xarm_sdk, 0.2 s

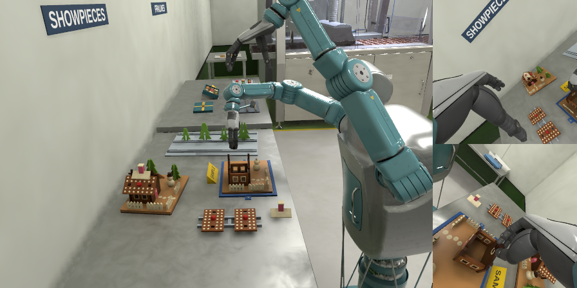R 558 -230 167, 2 4 -100, 11 99 4, 9, tips 15 34 124, 24 57 125, 6 59 126. L 496 10 525, 6 0 -100, -100 0 -6, 96, tips 15 12 123, 21 -106 124, 4 -106 125. Base. Camera 530 1039 711, 7 -92 -39, -100 -5 -6
right.set_servo_cartesian([557.7, -229.7, 166.9, 177.6, 1.0, 173.4])
right.set_gripper_position(79)
right.move_thumb(15.3, 34.1, 123.9)
right.move_index(23.6, 56.7, 125.5)
right.move_middle(6.2, 59.3, 125.7)
left.set_servo_cartesian([496.1, 9.6, 524.5, -176.5, 0.0, -90.0])
left.set_gripper_position(850)
left.move_thumb(15.2, 12.0, 123.1)
left.move_index(21.2, -105.7, 124.2)
left.move_middle(4.1, -106.2, 125.3)
base.move(0.0, 0.0, 0.0)

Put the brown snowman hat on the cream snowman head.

right.set_servo_cartesian([514.0, -261.4, 162.4, 176.5, 1.1, 183.3])
right.set_gripper_position(0)
right.move_thumb(16.1, 42.0, 121.6)
right.move_index(22.9, 53.1, 124.0)
right.move_middle(6.0, 53.4, 123.0)
left.set_servo_cartesian([496.0, 9.4, 524.6, -176.5, 0.1, -90.0])
base.move(-0.1, 0.0, 0.0)
